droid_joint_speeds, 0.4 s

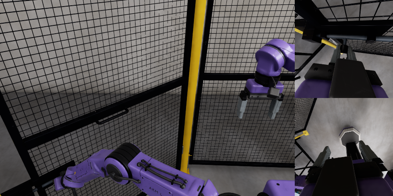R joints 140 1 72 74 105 112 -151, 417 76 1144, 0 0 -100, 0 -100 0, 94. L joints 104 59 -17 53 47 -1 -71, 392 857 741, 31 62 -72, 62 -71 -35, 24. Torso joints 686. Camera -184 400 1569, 85 7 -52, 6 -100 -2

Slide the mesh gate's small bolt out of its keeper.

[0.00, 0.00, 0.00, 0.00, 0.00, 0.00, 0.00, 0.00, 0.05, -0.08, -0.03, 0.11, -0.01, 0.09, 0.02, 1.00, 0.000]
